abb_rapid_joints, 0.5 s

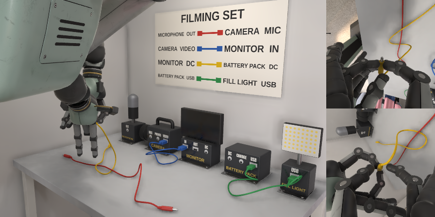R joints 97 -8 -125 105 -68 -57 20, 550 81 173, 81 16 -57, -56 -7 -82, 23, tips 0 -22 145, 23 102 129, 0 19 146, -23 99 132. L joints 99 9 -123 66 -72 35 -66, 565 98 159, -28 -4 -96, 82 -53 -22, 4, tips 0 13 128, 23 -78 145, 0 -9 130, -23 -86 142. Torso joints 862. Base. Camera -280 -318 395, 96 21 -20, 21 -98 0
T_ROB_R: MoveAbsJ [96.8,-8.5,-124.6,105.1,-68.3,-56.7,20.1], vmax, fine, tool0;
T_ROB_R: g_MoveTo 23.0;
T_ROB_R: Set_thumb [0.0,-21.8,144.5];
T_ROB_R: Set_index [23.0,102.3,129.2];
T_ROB_R: Set_middle [0.0,18.9,145.9];
T_ROB_R: Set_ring [-23.0,99.2,132.2];
T_ROB_L: MoveAbsJ [98.8,9.0,-122.7,66.2,-71.6,34.7,-65.9], vmax, fine, tool0;
T_ROB_L: g_MoveTo 4.0;
T_ROB_L: Set_thumb [0.0,13.1,127.9];
T_ROB_L: Set_index [23.0,-77.5,145.3];
T_ROB_L: Set_middle [0.0,-8.6,129.5];
T_ROB_L: Set_ring [-23.0,-85.8,142.1];
Set_torso [861.5];
Set_base [0.0,0.0,0.0];

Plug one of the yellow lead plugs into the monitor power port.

T_ROB_R: MoveAbsJ [96.9,-8.3,-124.7,105.3,-67.9,-56.8,19.8], vmax, fine, tool0;
T_ROB_R: g_MoveTo 13.3;
T_ROB_R: Set_thumb [0.0,-16.7,145.3];
T_ROB_R: Set_index [23.0,102.6,128.7];
T_ROB_R: Set_middle [0.0,13.2,146.7];
T_ROB_R: Set_ring [-23.0,102.6,128.9];
T_ROB_L: MoveAbsJ [98.8,9.0,-122.7,66.2,-71.7,34.7,-65.9], vmax, fine, tool0;
T_ROB_L: g_MoveTo 0.0;
T_ROB_L: Set_thumb [0.0,5.4,122.9];
T_ROB_L: Set_index [23.0,-77.1,145.5];
T_ROB_L: Set_middle [0.0,5.2,121.2];
T_ROB_L: Set_ring [-23.0,-88.6,140.2];
